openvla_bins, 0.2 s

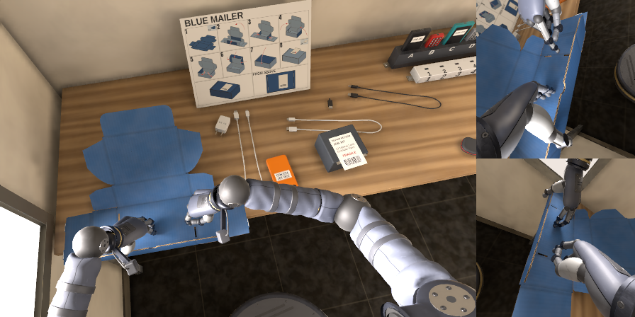R -88 173 947, 13 45 88, -99 -3 16, 0, tips 32 78 94, 29 97 125, 5 40 64, -10 38 59, -22 38 55. L -282 248 937, -15 60 78, -55 61 -57, 96, tips 15 9 123, 21 -106 124, 4 -106 125, -12 -107 122, -28 -103 103. Base. Camera 1777, -1 -45 -89

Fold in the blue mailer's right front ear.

150 128 103 129 125 125 0 128 128 128 128 134 127 128 128 128 128 128 128 128 128 128 128 128 128 128 128 128 255 128 128 128 128 128 128 128 128 128 128 128 128 128 128 128 128 128 128
